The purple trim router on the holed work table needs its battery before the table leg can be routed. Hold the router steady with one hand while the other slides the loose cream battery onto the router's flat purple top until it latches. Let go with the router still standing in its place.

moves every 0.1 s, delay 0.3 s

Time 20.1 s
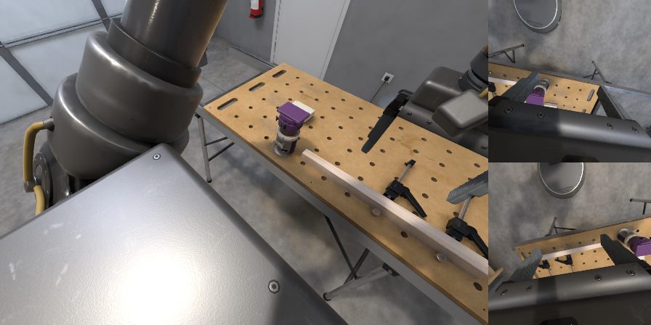C554 R558563291500600500431500573110e571469227 L468553361500600500432500573110e511480312

hold
R500502500 L500502500
R500507500e500507500 L500507500e500507500
R500514500e500515500 L500514500e500514499
R500521500e500521500 L500521500e500521499
R500525500e501523501 L500526500e502524501
R500528500e501524502 L500528500e503526503
R500526500e501524501 L500525500e501525501
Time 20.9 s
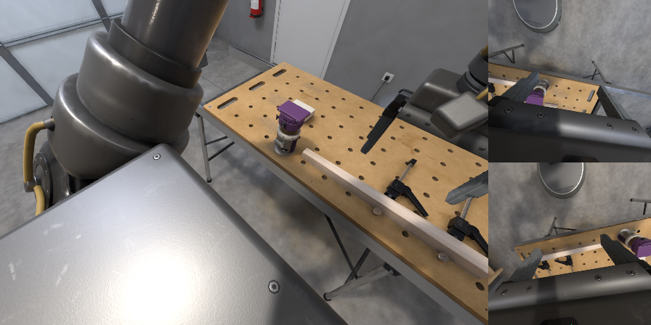C554 R558564291500600500431500573110e571471227 L468554361501600500432500573110e511481312

R500524500e501524500 L500523500e500524500
R500523499e500523500 L500523499e500523499
R500522499e500522500 L500522499e500523500
R500521499e500522499 L500521500e500522500
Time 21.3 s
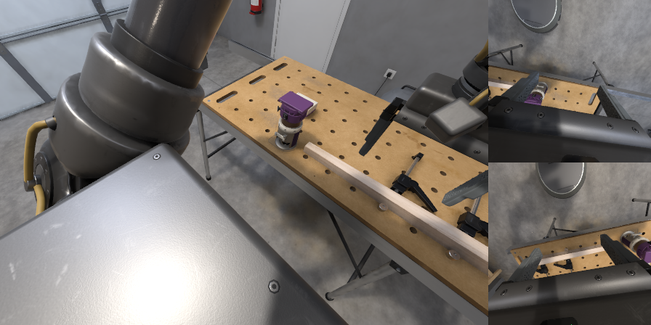C554 R558565291500600500431500573110e571470228 L468555361501600500432500573110e511481313

R500522500e500523500 L500522500e500523500
R500522500e500523500 L500523500e500523500
R500522500e500522500 L500522500e500522499
R500521500e500522500 L500521500e499522499
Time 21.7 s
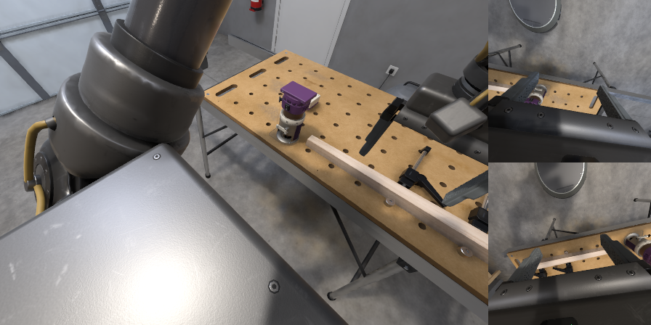C554 R558565291500600500431500573110e572471228 L468555361501600500432500573110e511482313

R500519500e499521498 L500519500e498521498
R500514500e498518497 L500513499e497517497
L500507499e498509498
hold
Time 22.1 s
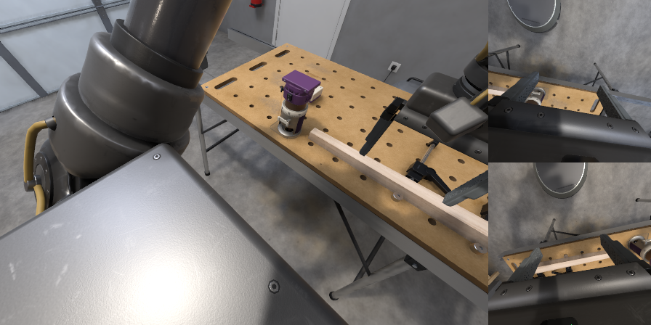C554 R558565291500600500431500573110e572470228 L468555361501600500432500573110e511481313

L500500500
hold
R500501500
hold
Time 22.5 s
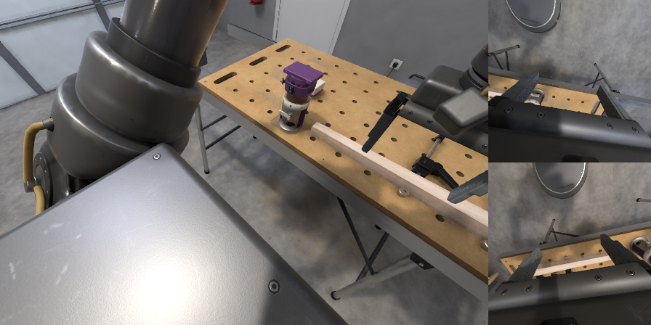C554 R558563291500600500431500573110e571469227 L468553361501600500432500573110e511480312

R499502507504504502500 L507505503498504498500e494497502
R497505522514512506500 L522514509495514493500e482491506
R495507536521520512500 L537523519493524489500e472489516
R495508543524525517500 L546527528493532487500e468493528
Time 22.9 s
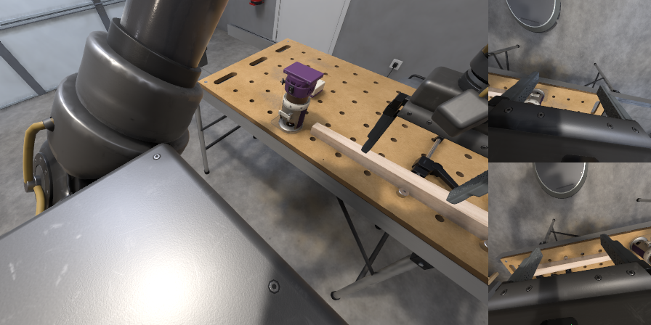C554 R558563291500600500432500573110e572470227 L468554361501600500432501573110e510480312

R495506543522526521500 L549527536495537487500e473503538
R496505541520526524500 L549525541498539488500e476509541
R495503539517526527500 L548522544502539489500e484517542
R495502537515525530500 L547520547506539489500
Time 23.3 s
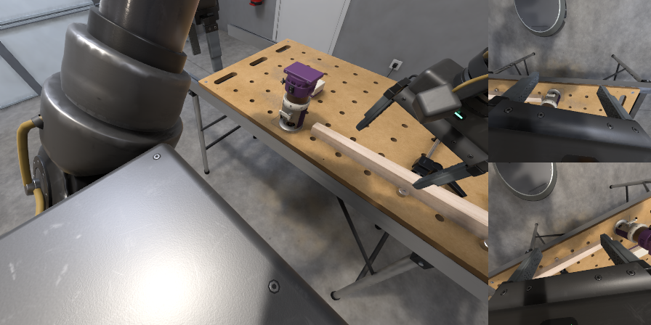C554 R557566305488595529457468584110e588476227 L483562369512599488462516591110e499477323

R496503536513524531500 L547520550509539490500
R496503536511523533500 L547520552512538492500
R495504535509522534500 L548521553515535494500
R494505534508521535500e529552516 L548522553517532496500
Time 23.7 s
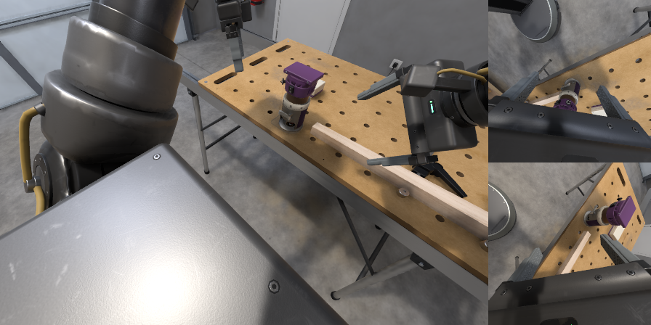C554 R555567318473580553497444583110e601486229 L500569383518597482510516598110e495483335

R494506534507519535500e524555518 L549524549518528499500
R492509535506519537500e519560522 L551527546520524501500
R490514536505518537500 L553531540520518503500
R487520537504518536500 L553534532518511505500
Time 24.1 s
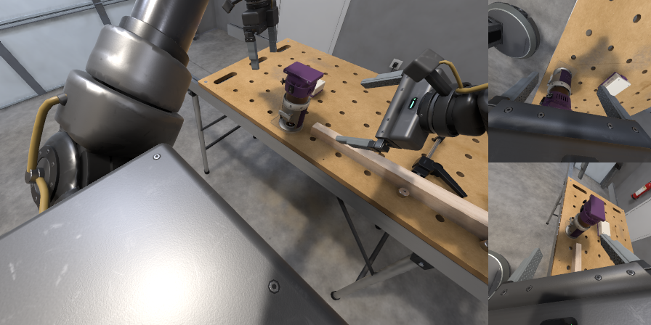C554 R553568332461556573547444568110e614505234 L518577403519598490555497583110e498497348

R483526537503518533500 L550536523516504506500
R480530534503517526500 L544534514514498505500
R479530528502515519500 L537531506511494504500
R480527521501512512500 L530526501508492503500
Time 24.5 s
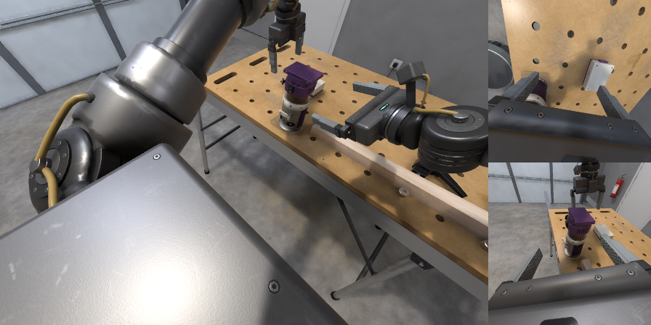C554 R549575348461527588586477545110e618537247 L541591420514598513576481562110e512517351

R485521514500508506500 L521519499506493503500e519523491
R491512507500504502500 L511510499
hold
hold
